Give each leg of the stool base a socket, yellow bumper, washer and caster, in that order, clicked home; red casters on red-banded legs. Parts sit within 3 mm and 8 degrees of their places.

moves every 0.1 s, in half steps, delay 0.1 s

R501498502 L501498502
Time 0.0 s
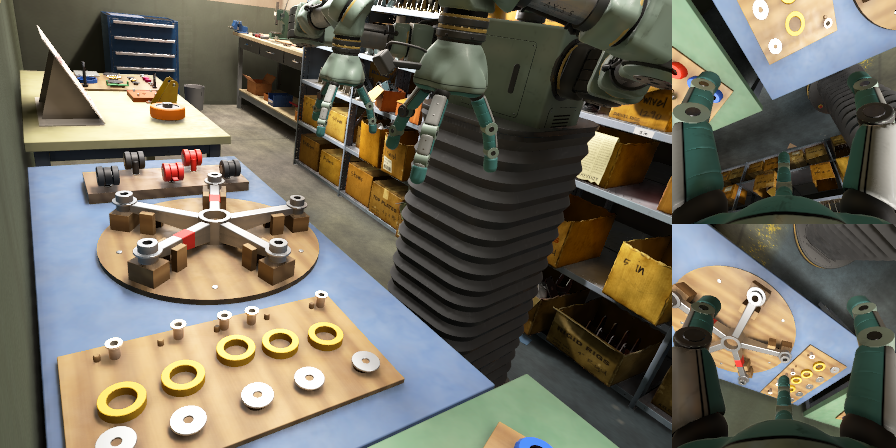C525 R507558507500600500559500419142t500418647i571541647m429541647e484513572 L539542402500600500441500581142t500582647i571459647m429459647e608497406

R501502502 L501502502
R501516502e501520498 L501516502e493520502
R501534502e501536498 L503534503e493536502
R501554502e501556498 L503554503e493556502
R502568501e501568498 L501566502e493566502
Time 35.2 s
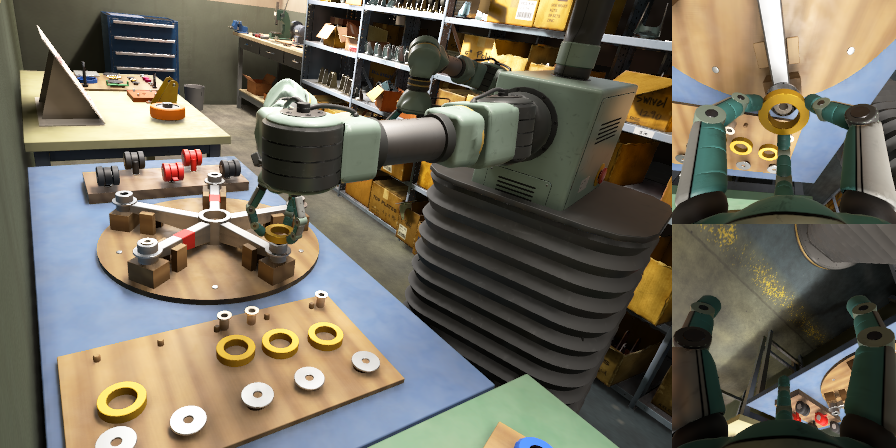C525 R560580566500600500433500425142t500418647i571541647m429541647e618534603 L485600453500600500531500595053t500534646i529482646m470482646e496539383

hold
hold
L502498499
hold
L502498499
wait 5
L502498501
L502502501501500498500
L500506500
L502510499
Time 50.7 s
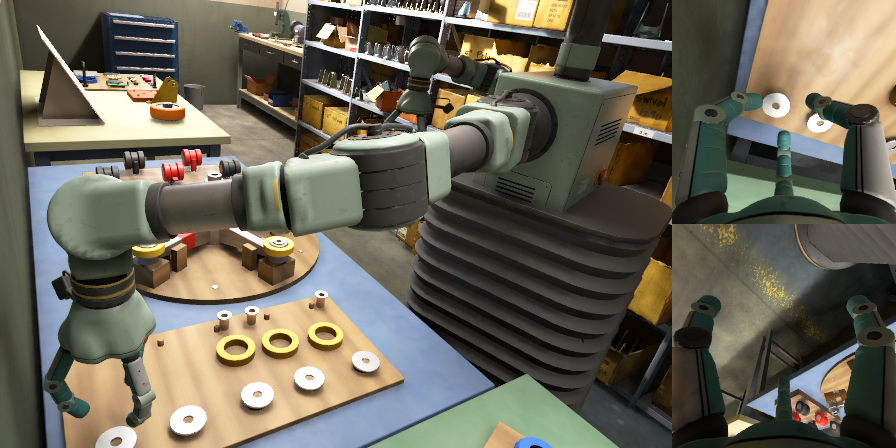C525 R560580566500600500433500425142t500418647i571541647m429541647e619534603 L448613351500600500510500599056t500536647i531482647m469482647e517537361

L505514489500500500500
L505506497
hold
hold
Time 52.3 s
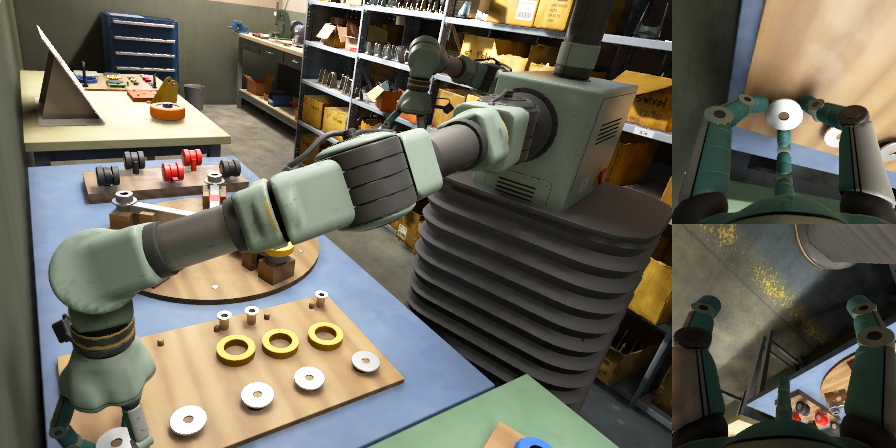C525 R560580567500600500433500426142t500418647i571541647m429541647e619534603 L449624348500600500510500599042t500529647i525486647m474485647e513539364

L502494501t500489497i488507495m513508495
L503488503t500489496i487507494m514509494
L501476511
L498462522
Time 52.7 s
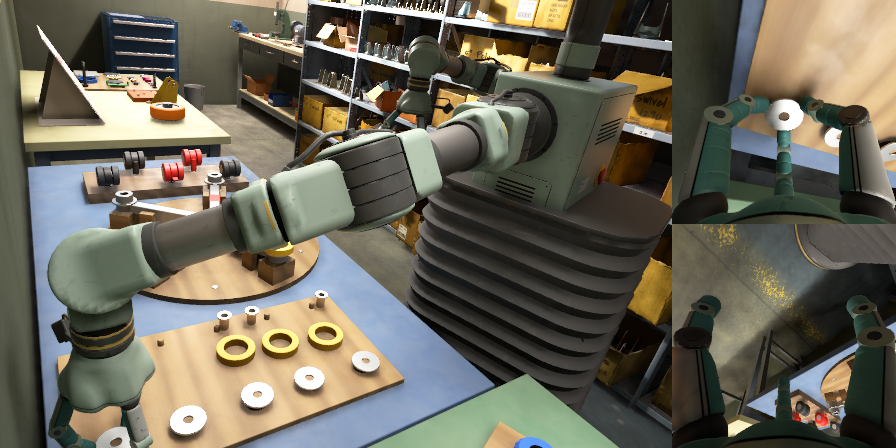C525 R560580566500600500433500426142t500418647i571541647m429541647e619534603 L449623348500600500510500599040t500528647i524486646m475486646e513539364

L490448549
L484440579
L477440604
L474442617
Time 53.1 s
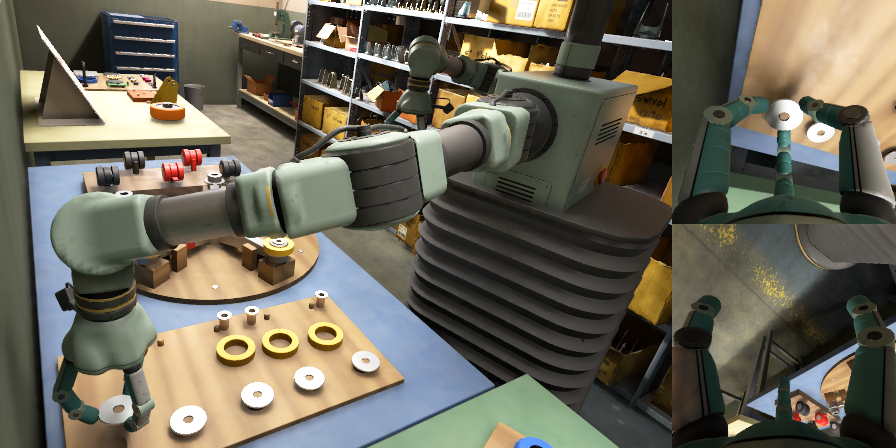C525 R560580566500600500433500426142t500418647i571541647m429541647e619534603 L447616356500600500510500599040t500528647i524486646m475486646e515538363

L471446625
L470450629
L470454631
L470458631
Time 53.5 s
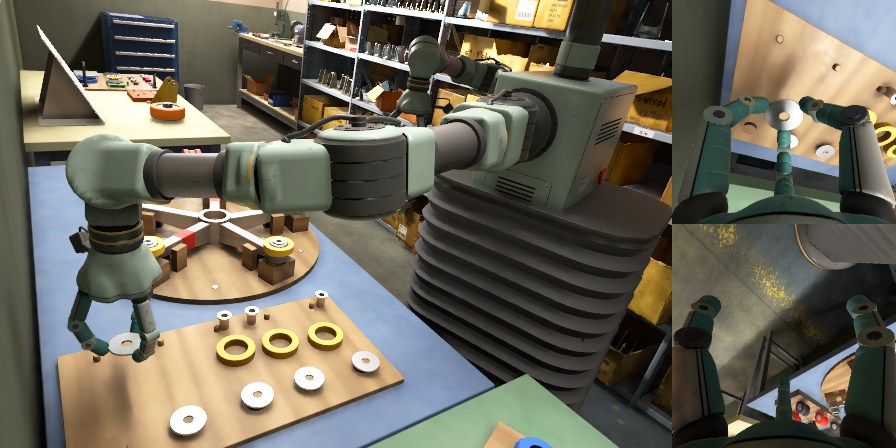C525 R560580567500600500433500426142t500418647i571541647m429541647e619534603 L443608374500600500510500599040t500528647i524486646m475486646e512537365

L470460631
L469462633
L469464633
L469466633
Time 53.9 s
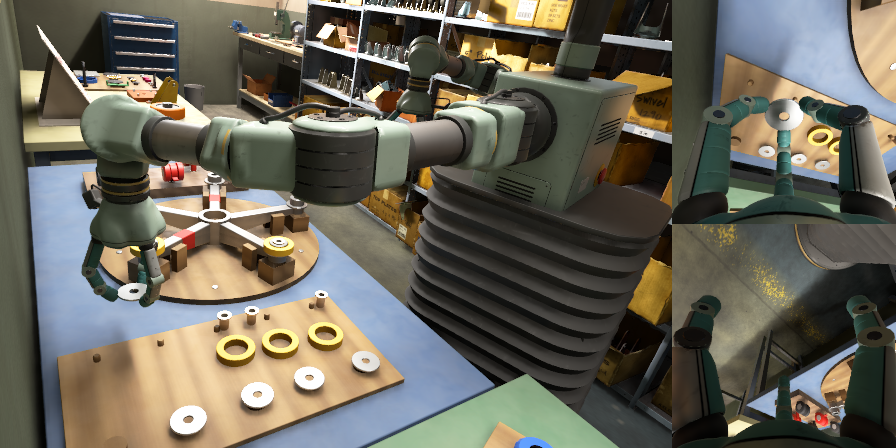C525 R560580567500600500433500426142t500418647i571541647m429541647e619534603 L437602397500600500510500599040t500528647i524486646m475486646e504537372

L469468633
L471472633
L471476633
L470484629
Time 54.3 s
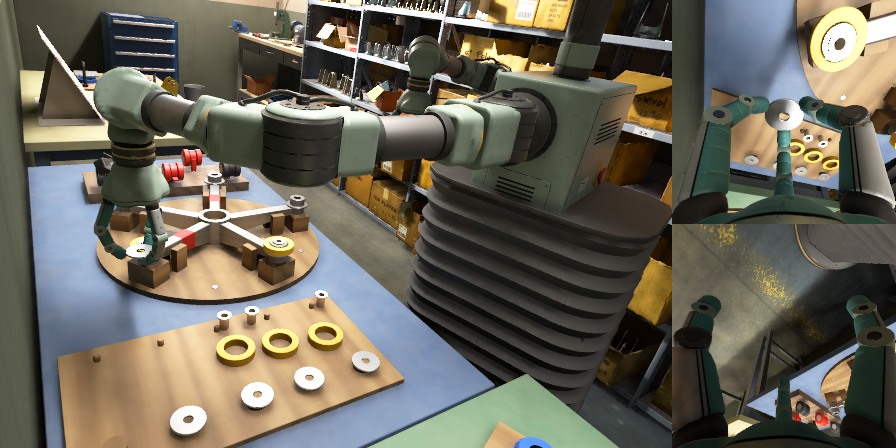C525 R560580567500600500433500426142t500418647i571541647m429541647e619534603 L432598416500600500510500599040t500528647i524486646m475486646e495537384

L475496611
L482508588
L491516554
L497518526i488507495m513510494
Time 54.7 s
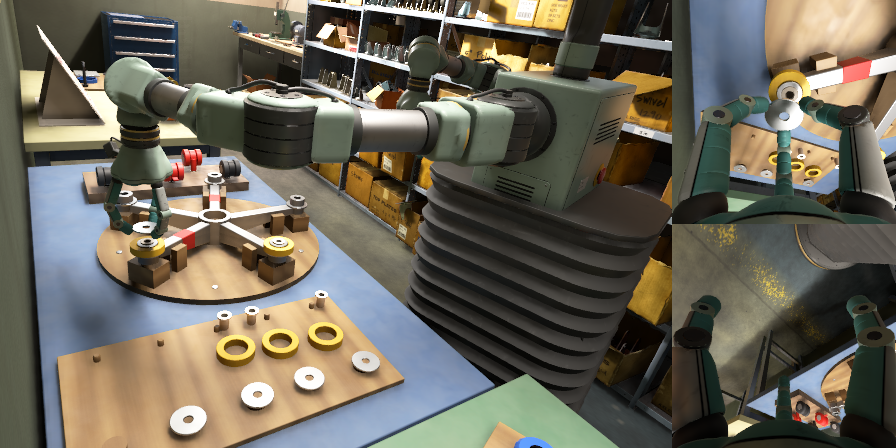C525 R560580567500600500433500426142t500418647i571541647m429541647e619534603 L427597437500600500510500599040t500528647i524486646m475486646e487537398

L500512508
Le495488509
hold
hold
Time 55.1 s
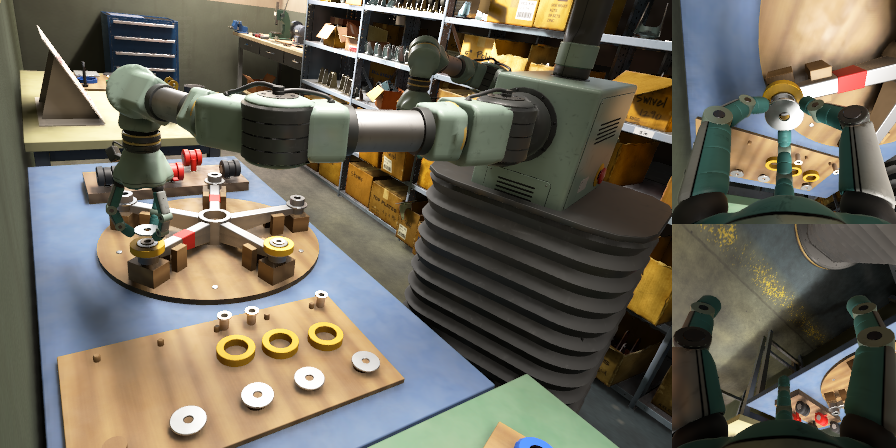C525 R560580566500600500433500425142t500418647i571541647m429541647e618534603 L426600439500600500510500599040t500528647i524486646m475486646e486538401

hold
L504496499
hold
L504500499
L502508499502500499500
L502516499
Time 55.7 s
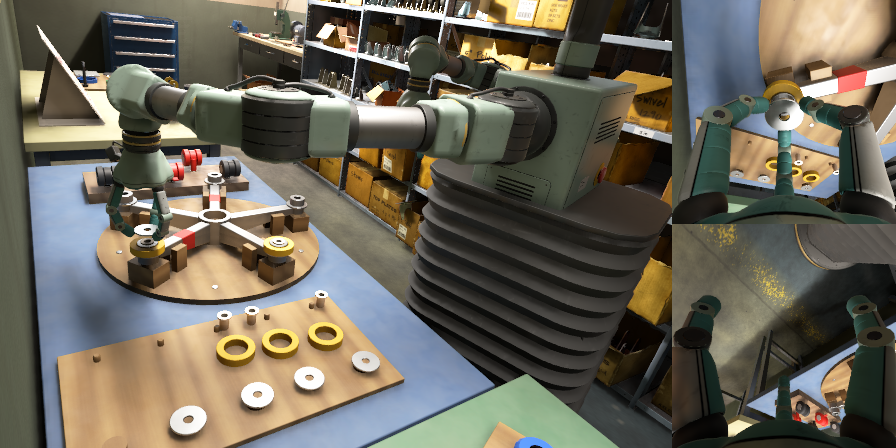C525 R560580567500600500433500426142t500418647i571541647m429541647e619534603 L426600439500600500510500599040t500528647i524486646m475486646e486536401

L502518499
L502514499
L502510499
Lt500494498i494504498m507505498
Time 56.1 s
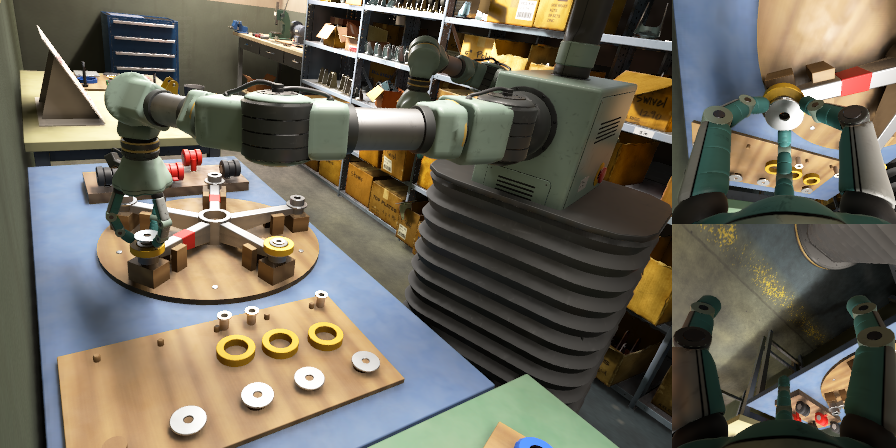C525 R560580567500600500433500426142t500418647i571541647m429541647e619534603 L426603439501600501510499599040t500528647i524486646m475486646e486537402

L504500501t500501500i499500500m501500500
L504498501t500501500i501499500m499499500
Lt500502500i502499500m498499500
Lt500503500i503498500m497498500
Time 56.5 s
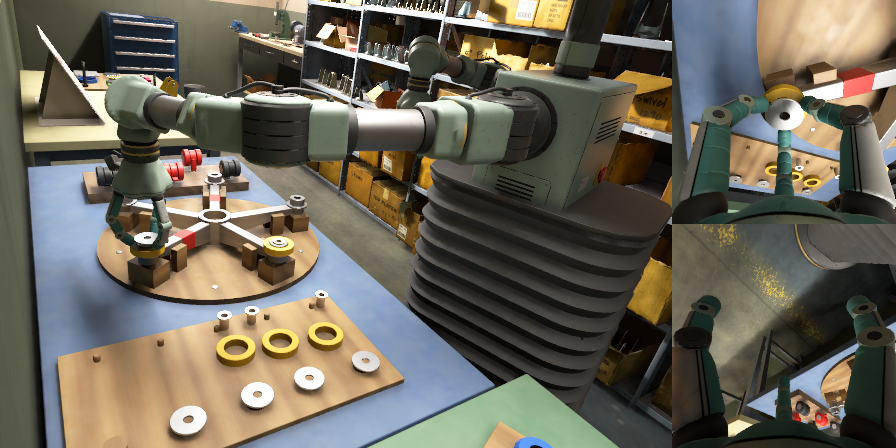C525 R560580567500600500433500426142t500418647i571541647m429541647e619534603 L426604439501600501510499599043t500530647i524486646m474485647e486538402

Lt500503500i503498500m497498500
Li504498500m497498500
Lm499500500
L505486497t500503500i506497501m498499500
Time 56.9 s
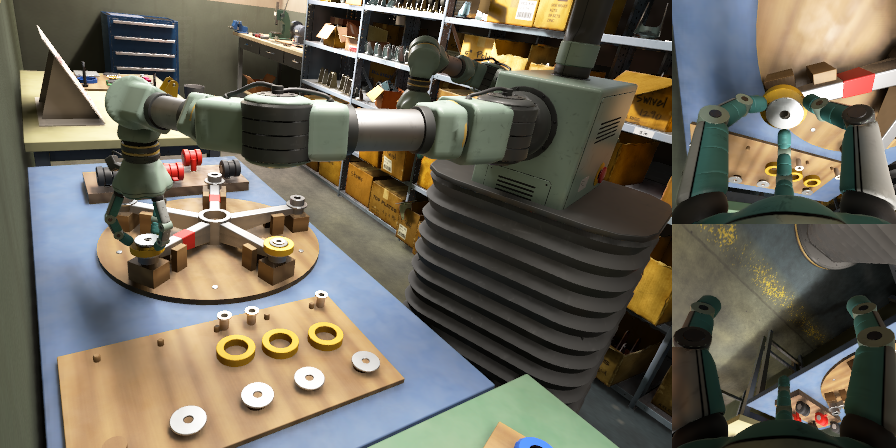C525 R560580567500600500433500426142t500418647i571541647m429541647e618534603 L426604439501600501510499599049t500533647i527484646m471484647e486538402

L505468495i504498501m498499500
L514452479
L530448450m499499500
L548458416
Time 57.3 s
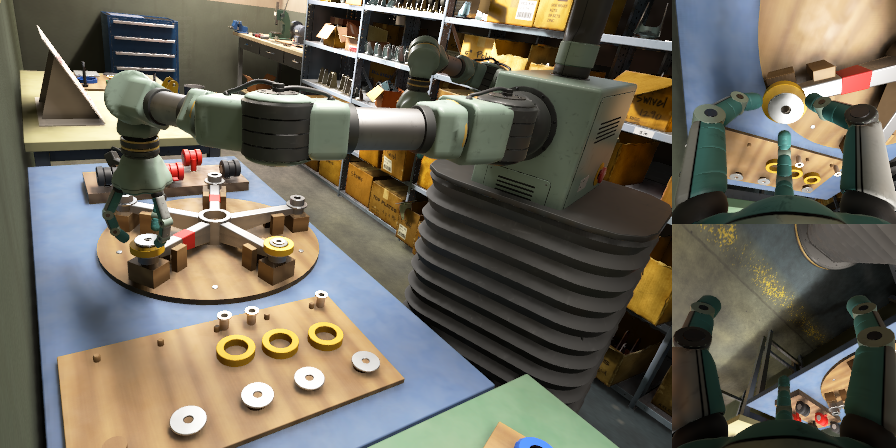C525 R560580567500600500433500425142t500418647i571541647m429541647e619534603 L426602438501600501510499599055t500536647i531482647m469483647e487536400

L560474388
L568492376
L569504370
L571512370
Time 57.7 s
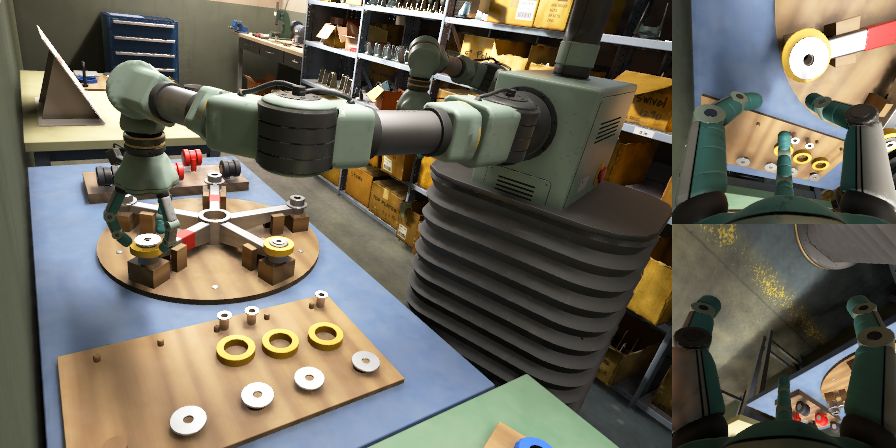C525 R560580566500600500433500426142t500418647i571541647m429541647e619534603 L434596422500600501510499599056t500536647i532482647m469482647e495535385

L571516370498500499500
L571520370e584510415
L571524370e585510424
Re496502501 L571528370e586514430
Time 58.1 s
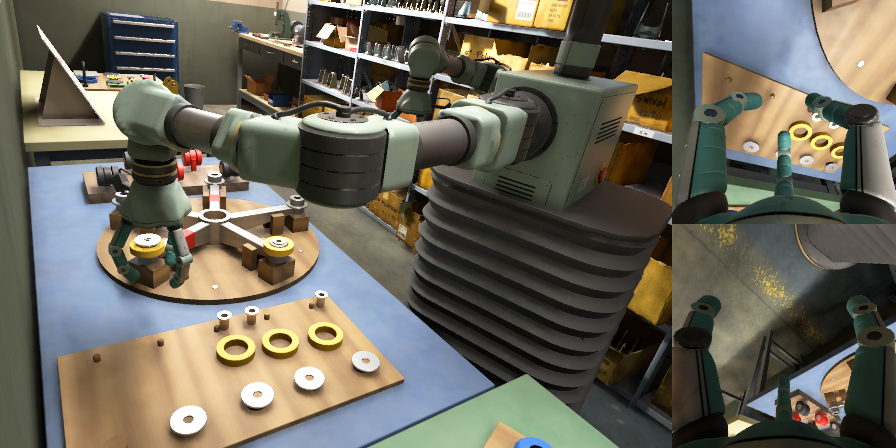C525 R560580566500600500433500426142t500418647i571541647m429541647e619534603 L444598404500600501510499599056t500536647i532482647m469482647e508536368

L569532372
L568536374499500502500
L568542376
L564544383e573510460
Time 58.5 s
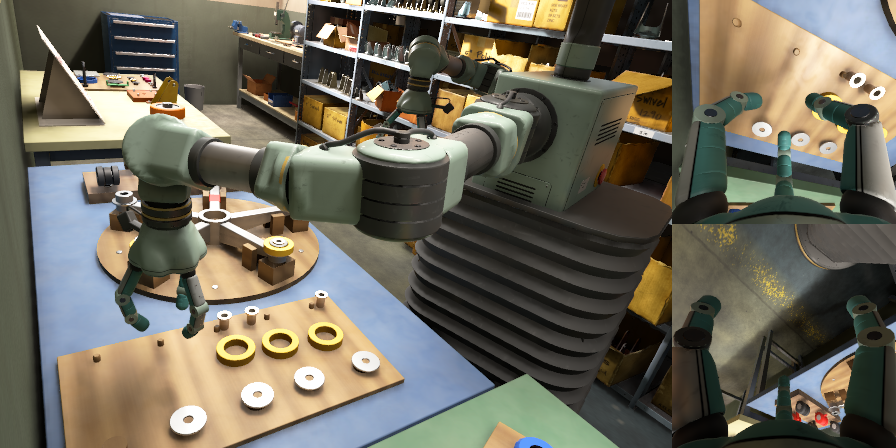C525 R560580566500600500433500426142t500418647i571541647m429541647e619534603 L456604380500600501510499599056t500536647i532482647m469482647e523538357

L558544398e558514470
L545540421e541514480
L532534446e526512489
L519526468
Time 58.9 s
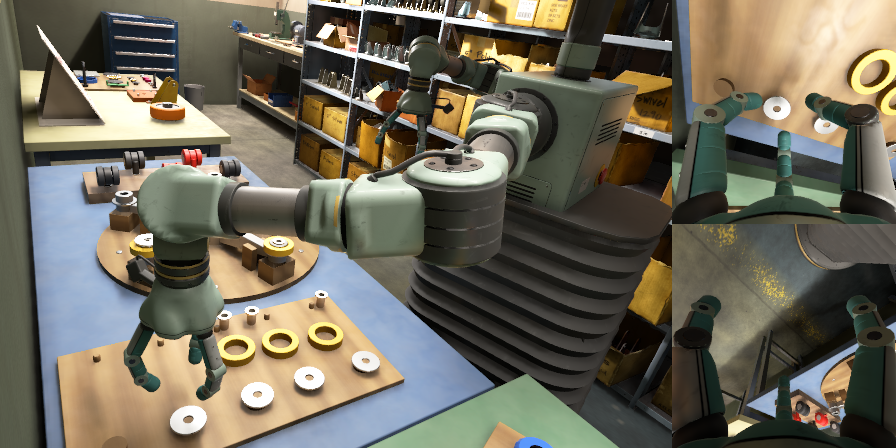C525 R560580566500600500433500426142t500418647i571541647m429541647e619535603 L465611364500600500510500599056t500536647i532482647m469482647e534539351

L511516484
L504508493
hold
hold
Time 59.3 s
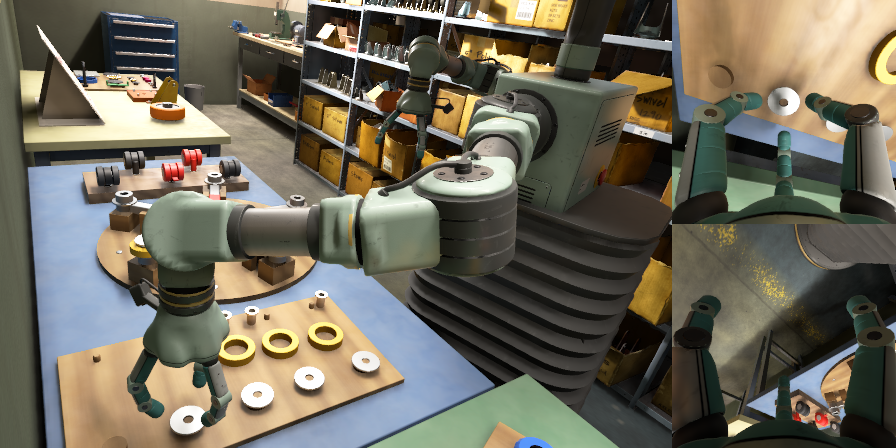C525 R560580567500600500433500426142t500418647i571541647m429541647e618535603 L468616358500600500510500599056t500536647i532482647m469482647e536541350

hold
L502508501
L502518501
L502530501
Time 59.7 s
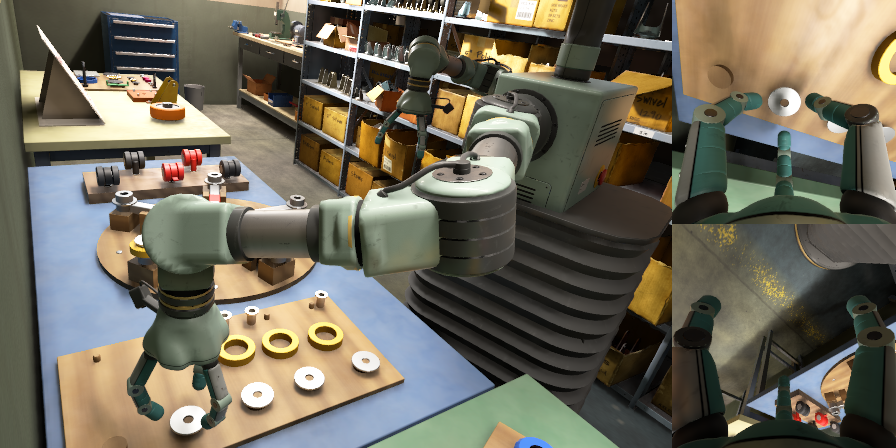C525 R560580566500600500433500426142t500418647i571541647m429541647e618535603 L468616358500600500510500599056t500536647i532482647m469482647e536541350

L502532501t500495500i496503500m504502500
L502528501t500494500i495503500
L502522501t500494500i495503500m505502500
L504512501t500494500i495503500m504502500
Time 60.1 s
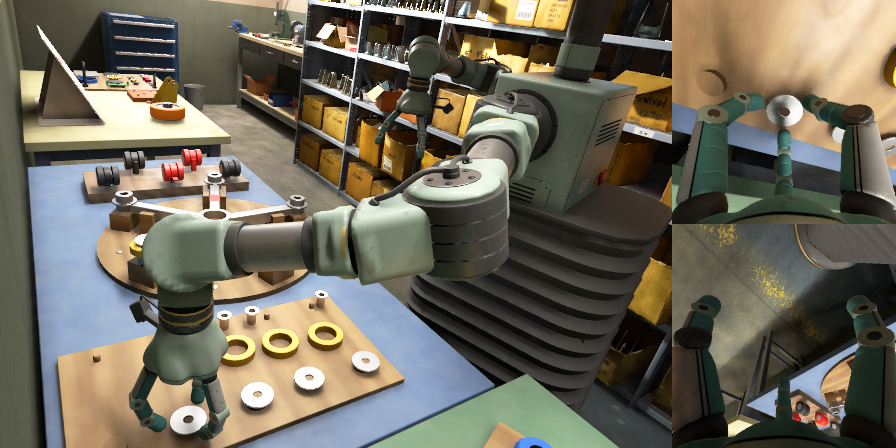C525 R560580566500600500433500426142t500418647i571541647m429541647e618535603 L468622358500600500510500599050t500532647i529483647m471483647e535542351

Lt500494500i495503500m504502500
Lt500499500i495503500m504503500
Lt500496498i494503498m505503498
Lt500492497i489506495m510506496
Lt500487495i485509493m514508494
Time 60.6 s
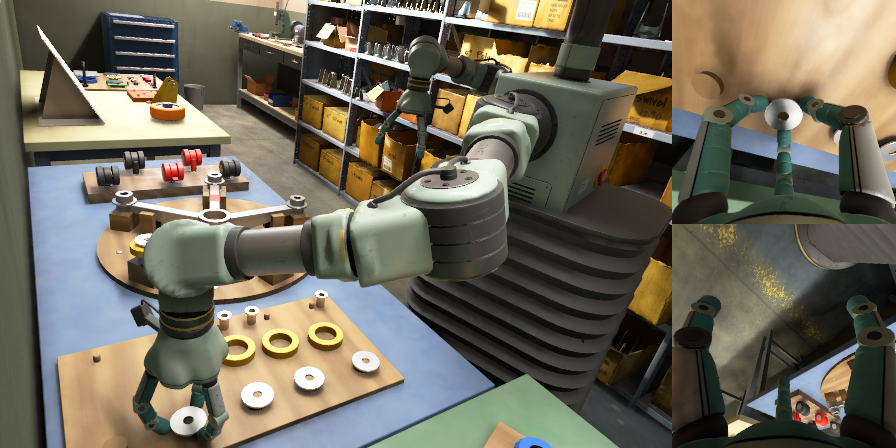C525 R560580567500600500433500426142t500418647i571541647m429541647e618535603 L468624358500600500510500599042t500529647i525485648m474485647e535543351

L502494499i486508494
L502490501
L504476507t500489496
L506462522e502494499
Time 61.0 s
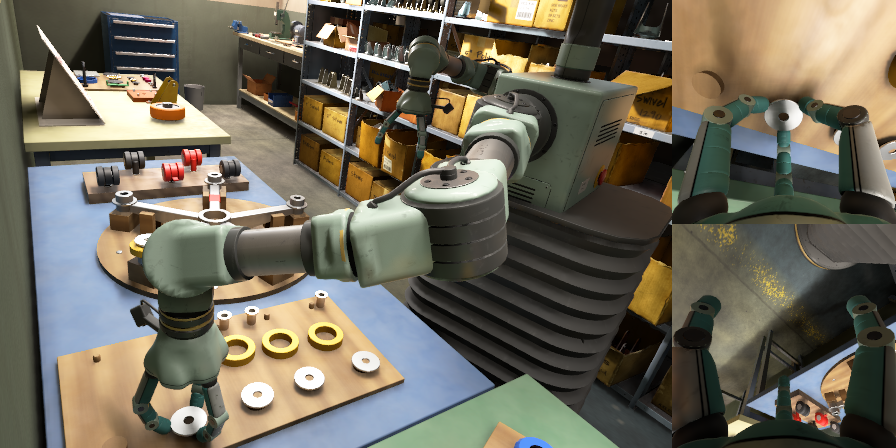C525 R560580566500600500433500426142t500418647i571541647m429541647e618535603 L468623358500600500510500599040t500527646i524486646m475485646e535542351

L512448553e505492497
L518440584e505490497
L521440610e496488501
L524444623e484488506
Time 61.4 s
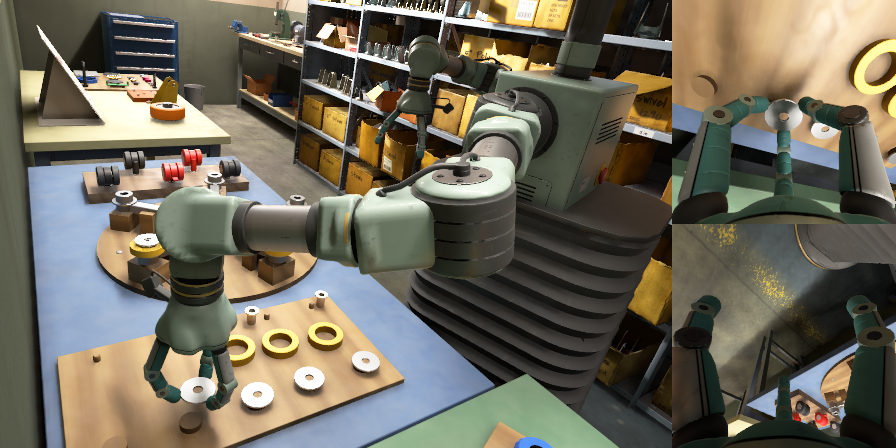C525 R560580566500600500433500426142t500418647i571541647m429541647e619534603 L469617365500600500510500599040t500527646i524486646m475485646e536541350

L526448630e474492511
L528452632e465492515
L527454634e454496523
L527458634e444496528
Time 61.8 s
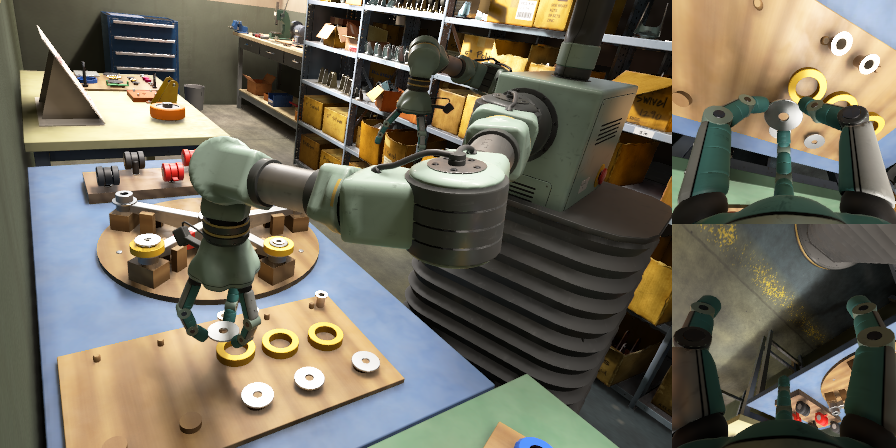C525 R560580567500600500433500426142t500418647i571541647m429541647e618534603 L472609385499600500510500599040t500527646i524486646m475485646e534539351

L527460634e436496534
L527462634e427498544
L529466635
L526466636
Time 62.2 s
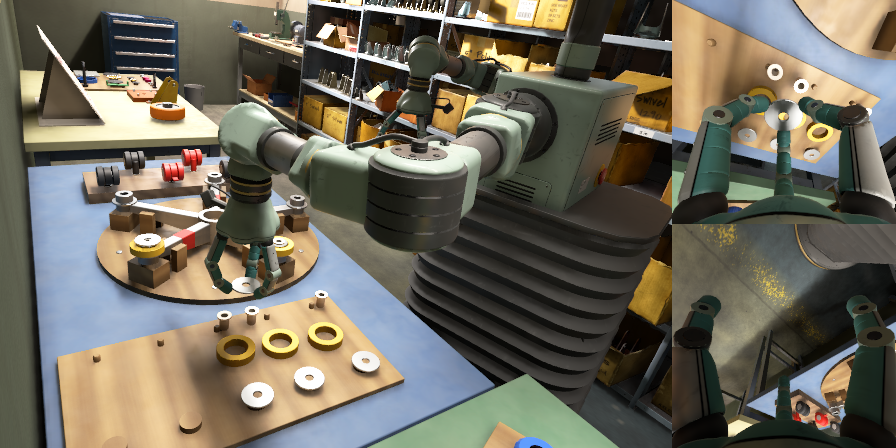C525 R560580567500600500433500426142t500418647i571541647m429541647e618535603 L477602410500600500510500599040t500527646i524486646m475485646e525539356

L528470637
L528472639m513509494
L528478637
L527484634
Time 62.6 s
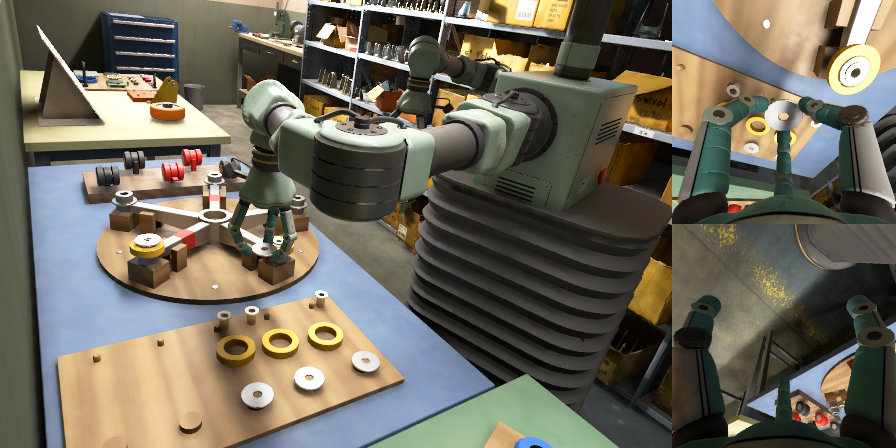C525 R560580567500600500433500426142t500418647i571541647m429541647e618534603 L480598429499600500510500599040t500527646i524486646m475485646e511537366

L524496617
L522508593
L515516558
L508518529
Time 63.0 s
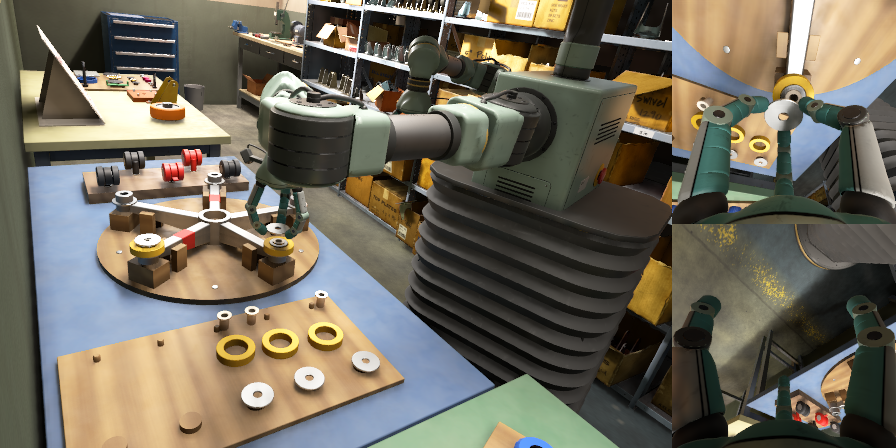C525 R560580567500600500433500426142t500418647i571541647m429541647e618534603 L484597451500600500510500599040t500527646i524486646m475486646e498535380

L504514509
hold
hold
hold
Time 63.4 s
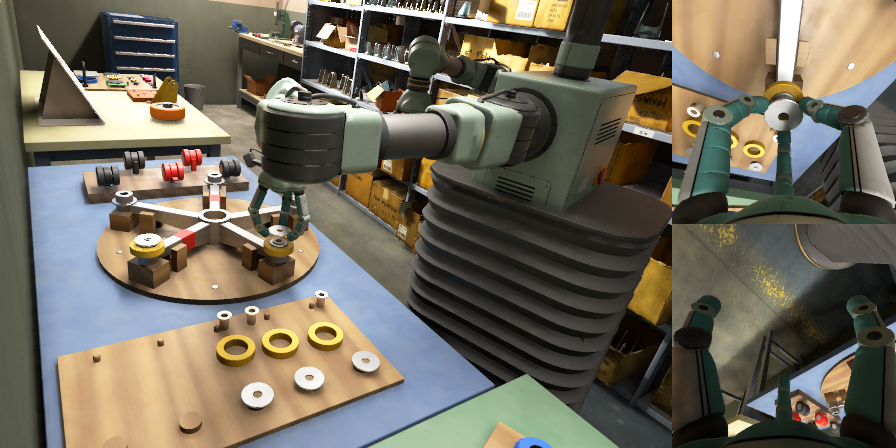C525 R560580566500600500433500425142t500418647i571541647m429541647e618534603 L485600453500600500510500599040t500527646i524486646m475486646e496536384

hold
L502508499
L502518499
L502522499
L502518499t500492497i490506496m510507496
Lt500497499i497502499m503502499
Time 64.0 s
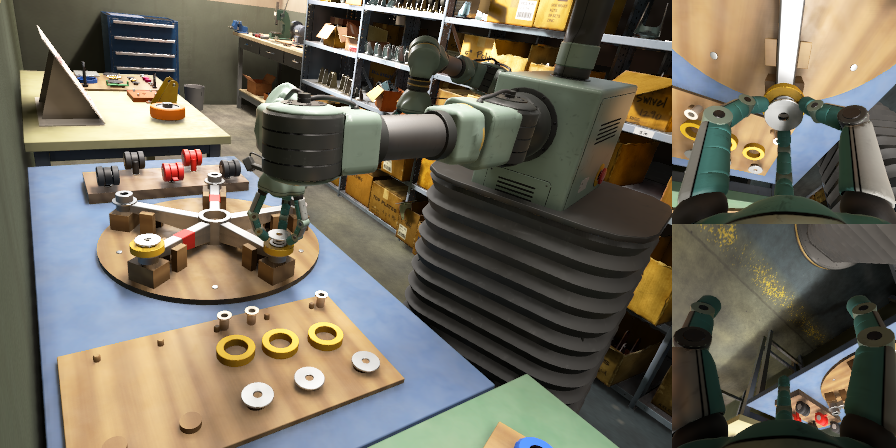C525 R560580567500600500433500426142t500418647i571541647m429541647e618534603 L485602453500600500510500599040t500527646i524486646m475486646e496536384

L504502501t500501500i501500500m499500500
Lt500502500i502499500m498499500
Lt500503500i503498500m498498500
Lt500504500i503498500m497498500
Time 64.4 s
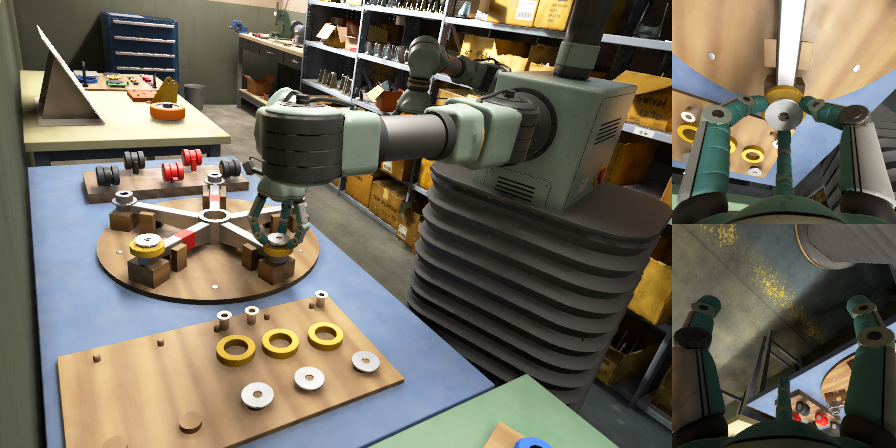C525 R560580567500600500433500426142t500418647i571541647m429541647e618534603 L485604453500600500510500599044t500529647i526485647m473485646e496537384

Lt500503500i503498500
Lm499500500
L502494499i502499500
L502482499t500501500
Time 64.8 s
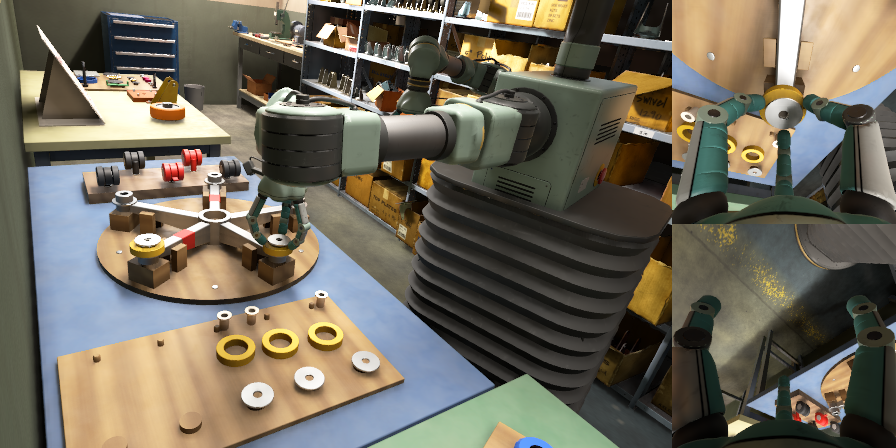C525 R560580567500600500433500426142t500418647i571541647m429541647e618534603 L485604453500600500510500599050t500533647i528484647m471483647e495537384

L502466501
L502440501
L502418501
L502404501
